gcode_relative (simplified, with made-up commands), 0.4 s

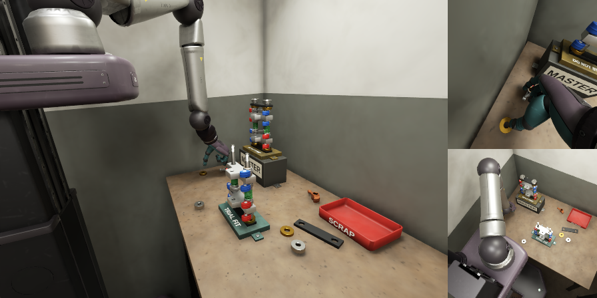R 413 282 44, -20 32 -93, 98 0 -21, 52, tips 15 1 124, 15 93 125, 6 44 74, -10 41 66, -21 39 60. Base. Camera 165 -512 372, 33 89 -30, 93 -36 -6

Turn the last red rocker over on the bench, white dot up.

G91 G1 X16.8 Y-7.2 Z2.1 A7.5 B-5.6 C-4.5 S49.6
M100 (thumb) 0.1 1.1 0.0
M100 (index) 0.1 -0.2 0.0
M100 (middle) 0.1 -0.1 0.6
M100 (ring) -0.1 -0.9 -0.2
M100 (little) -0.8 -0.8 -0.5
